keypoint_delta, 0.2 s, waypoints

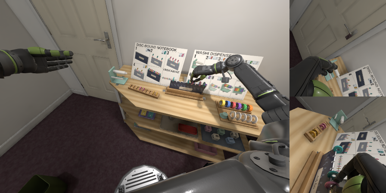R 329 407 529, -6 95 29, -92 -17 37, 0, tips 15 41 123, 16 54 125, 7 45 63, -10 43 56, -22 42 51. L -287 156 365, 78 20 59, 62 -34 -70, 96, tips 15 12 123, 21 -106 124, 4 -106 125, -13 -107 122, -28 -104 102. Base. Camera 545, 0 73 69, 100 0 0

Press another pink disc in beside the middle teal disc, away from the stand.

R500512501504502496496501500t505523489i504476488m500500500r500500500l501499501 L500500500499500499499500499 B500500500
